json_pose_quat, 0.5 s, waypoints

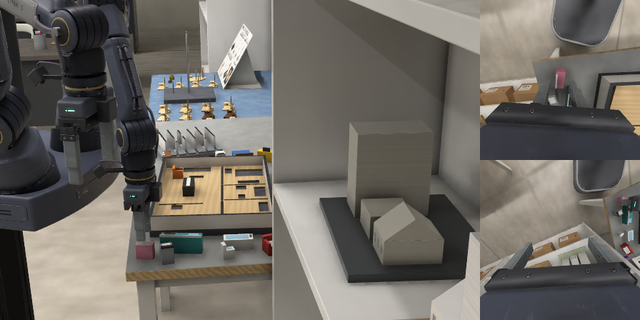R 386 -431 338, 0 0 -100, 0 100 0, 110. L 331 -119 66, 0 0 -100, -13 99 0, 37. Base. Camera 888 -1392 709, -24 91 -33, 97 25 -2
{"right": {"position": [0.386, -0.431, 0.338], "rotation": [0.001, 0.000, -1.000, 0.000], "gripper": 0.110}, "left": {"position": [0.331, -0.119, 0.066], "rotation": [0.001, 0.067, -0.998, 0.001], "gripper": 0.037}, "base": [0.000, 0.000, 0.000]}

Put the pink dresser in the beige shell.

{"right": {"rotation": [0.000, 0.000, -1.000, 0.000]}, "left": {"position": [0.331, -0.119, 0.029], "rotation": [0.000, 0.074, -0.997, -0.004]}}
